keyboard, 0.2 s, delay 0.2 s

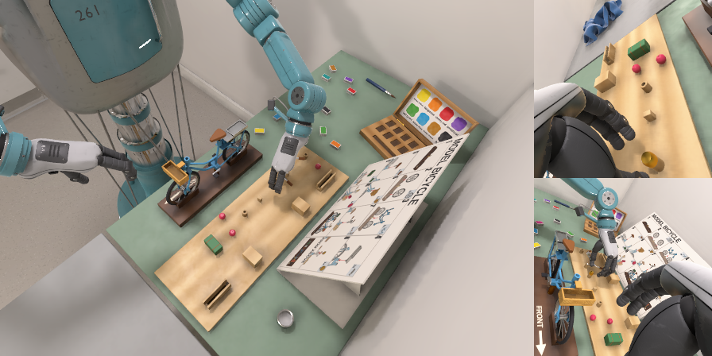R -279 503 326, 13 97 19, 98 -15 10, 74, tips 15 2 124, 24 91 126, 7 91 125. L 64 691 451, -2 100 -5, 32 5 95, 36, tips 15 -21 124, 24 -72 126, 6 -72 126. Base. Camera 735, 4 84 55, 100 -5 0

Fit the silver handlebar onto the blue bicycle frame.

L> d7 s1
